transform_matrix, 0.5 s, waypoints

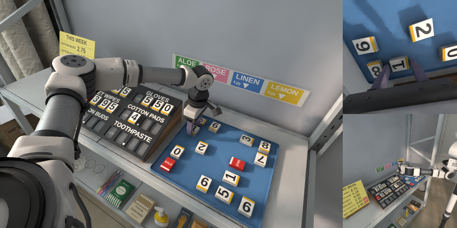R 796 32 30, 0 1 -100, -100 5 0, 54. Base. Camera 277 -149 567, 66 36 -66, 50 -87 2
matrix: -0.047 -0.999 0.002 0.796 -0.999 0.047 0.005 0.032 -0.005 -0.001 -1.000 0.030; gripper: 0.054
base: 0.000 0.000 0.000

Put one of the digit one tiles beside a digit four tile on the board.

matrix: -0.045 -0.999 -0.002 0.796 -0.999 0.045 0.003 0.032 -0.002 0.002 -1.000 0.023; gripper: 0.039
